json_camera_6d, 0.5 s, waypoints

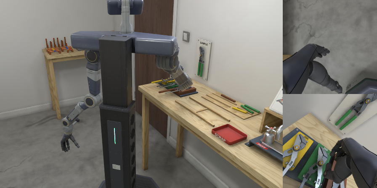R 270 -130 1917, 4 91 42, 87 -24 44, 11, tips 17 28 107, 18 66 108, 7 44 74, -10 41 64, -21 39 59. L -506 398 1832, 42 89 16, 79 -28 -55, 96, tips 15 12 123, 21 -106 124, 4 -106 125, -13 -107 122, -28 -104 102. Base. Camera 1612, 0 -91 -41
{"right": {"position": [0.270, -0.130, 1.917], "rotation": [-0.500, -0.350, 0.792, 0.865, -0.242, 0.440], "gripper": 0.011, "thumb": [0.017, 0.028, 0.107], "index": [0.018, 0.066, 0.108], "middle": [0.007, 0.044, 0.074], "ring": [-0.010, 0.041, 0.064], "little": [-0.021, 0.039, 0.059]}, "left": {"position": [-0.506, 0.398, 1.832], "rotation": [0.451, -0.358, 0.818, 0.786, -0.275, -0.554], "gripper": 0.096, "thumb": [0.015, 0.012, 0.123], "index": [0.021, -0.106, 0.124], "middle": [0.004, -0.106, 0.125], "ring": [-0.013, -0.107, 0.122], "little": [-0.028, -0.104, 0.102]}, "base": [0.000, 0.000, 0.000]}

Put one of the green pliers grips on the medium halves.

{"right": {"position": [0.270, -0.131, 1.919], "rotation": [-0.500, -0.350, 0.792, 0.865, -0.242, 0.440], "gripper": 0.033, "thumb": [0.018, 0.007, 0.124], "index": [0.014, 0.090, 0.126], "middle": [0.007, 0.044, 0.074], "ring": [-0.010, 0.040, 0.066], "little": [-0.021, 0.039, 0.059]}, "left": {"position": [-0.506, 0.398, 1.831], "rotation": [0.457, -0.358, 0.814, 0.783, -0.272, -0.559], "gripper": 0.096, "thumb": [0.015, 0.012, 0.123], "index": [0.021, -0.106, 0.124], "middle": [0.004, -0.106, 0.125], "ring": [-0.013, -0.107, 0.122], "little": [-0.028, -0.104, 0.102]}, "base": [0.000, 0.000, 0.000]}
